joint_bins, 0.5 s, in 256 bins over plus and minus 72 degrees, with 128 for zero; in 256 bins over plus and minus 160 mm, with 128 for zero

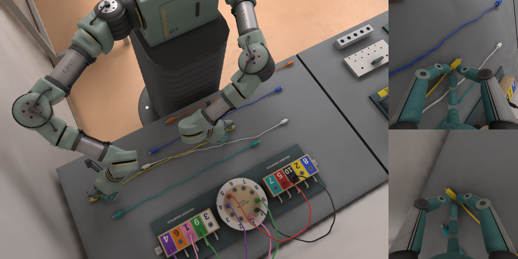R joints 95 63 -122 105 92 -110 -7, 439 -530 849, 2 -61 -79, -3 79 -61, 15, tips 0 -15 147, 13 8 147, -13 8 146. L joints 91 -15 -118 72 142 -127 40, 443 -8 849, 0 62 -78, 0 78 62, 16, tips 0 16 147, 14 -8 147, -14 -8 147. Torso joints 341. Base. Camera 716 -299 1868, -30 17 -94, 48 88 0

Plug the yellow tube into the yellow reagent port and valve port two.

125 128 128 125 125 131 126 27 128 128 128 128 128 128 128 128 128 126 129 127 127 126 129 127 28 128 128 128 128 128 128 128 128 128 128 128 128 128
